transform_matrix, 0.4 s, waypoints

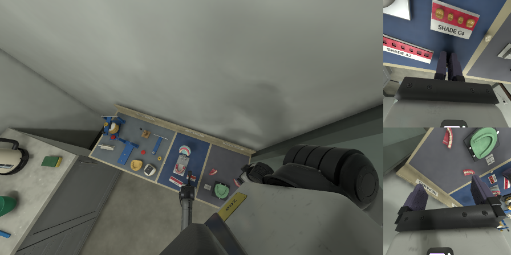R 20 -260 223, 0 0 -100, 0 100 0, 94. L 155 27 16, 4 -6 -100, -83 -56 0, 8. Base. Camera 202 -36 961, 27 -23 -94, -65 -76 0
right matrix: -1.000 -0.001 0.000 0.020 -0.001 1.000 0.000 -0.260 0.000 0.000 -1.000 0.223; gripper: 0.094
left matrix: 0.556 -0.830 0.040 0.155 -0.828 -0.558 -0.061 0.027 0.073 0.001 -0.997 0.016; gripper: 0.008
base: 0.000 0.000 0.000

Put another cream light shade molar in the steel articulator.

left matrix: 0.540 -0.822 0.180 0.153 -0.781 -0.569 -0.256 0.030 0.313 -0.002 -0.950 0.037; gripper: 0.000
